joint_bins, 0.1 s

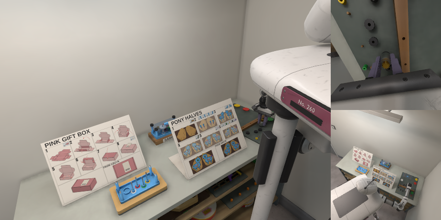R joints 67 86 -95 96 -94 85 -92, 744 -166 39, 0 0 -100, 84 53 0, 26. Torso joints 661. Base. Camera -270 436 730, 89 2 -46, -3 -100 -9

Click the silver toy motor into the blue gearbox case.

128 130 130 128 130 130 128 0 128 128 128 128
